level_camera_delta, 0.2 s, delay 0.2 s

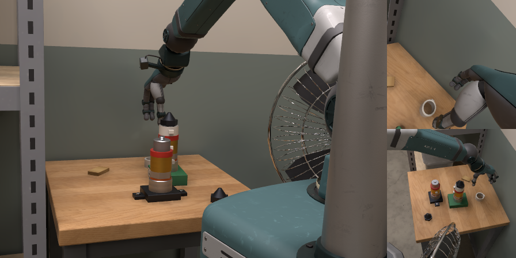R -91 203 1192, 0 100 -1, -42 1 91, 74, tips 16 2 124, 21 91 126, 4 92 125. Camera 334, 1 19 98, 100 -5 0

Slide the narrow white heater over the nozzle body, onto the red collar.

R498580508501500500499t500500500i500500500m500499500
